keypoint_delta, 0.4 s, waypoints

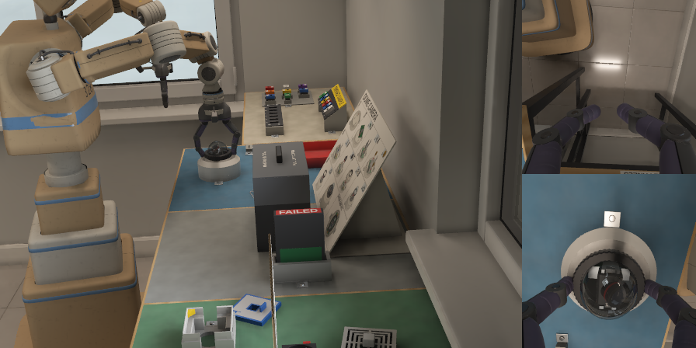R -166 693 1970, 0 100 0, -100 0 -3, 73, tips 0 -45 146, 0 44 146. L -367 659 2407, 0 100 0, -11 0 99, 17, tips 0 17 146, 0 -17 147. Base. Camera 1526, -2 36 93, 100 6 0

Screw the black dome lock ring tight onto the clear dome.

R503500502458500439538500561t500522497i500467494 L500500499500499506501499497t500500500i500500500 B500501500
